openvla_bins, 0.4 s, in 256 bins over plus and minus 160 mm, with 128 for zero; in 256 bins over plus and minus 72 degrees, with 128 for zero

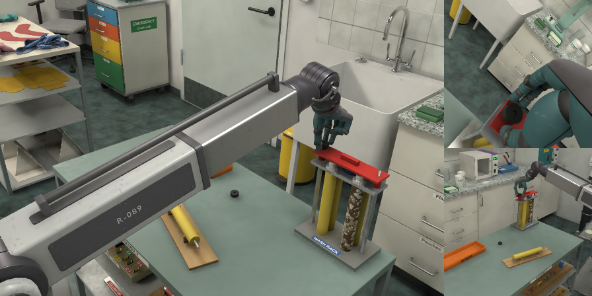R 261 -14 1141, -3 87 49, 64 -36 68, 33, tips 16 24 122, 24 72 123, 7 72 123, -8 29 70, -18 32 61. Base. Camera 818, 2 -87 -49

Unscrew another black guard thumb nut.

128 128 129 127 198 168 91 127 129 128 128 127 128 128 127 129 128 129 131 128 129 131 128 128 128
